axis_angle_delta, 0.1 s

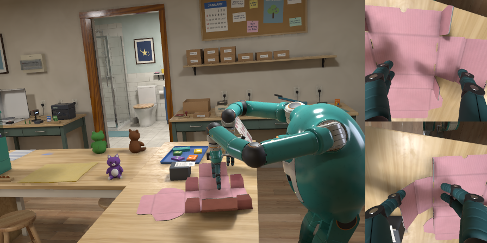R 400 -144 144, 4 3 -100, -3 100 2, 71, tips 0 -51 146, 12 37 147, -12 38 147. L 474 83 130, 0 3 -100, -3 100 3, 126, tips 0 75 146, 12 -74 147, -12 -74 147. Base. Camera 523 1587 732, 6 -98 -21, -100 -4 -8

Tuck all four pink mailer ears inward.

right position: -0.7 0.5 -0.6; rotation: 0.02 -1.00 0.00 1.1; gripper: 5.2; thumb: 0.0 1.0 0.0; index: 0.0 -1.2 0.0; middle: 0.0 -1.2 0.0
left position: 0.1 -0.8 -1.4; rotation: -0.87 -0.47 0.12 0.1; thumb: 0.0 0.0 0.0; index: 0.0 0.0 0.0; middle: 0.0 0.0 -0.1
base: 0.0 0.0 0.0
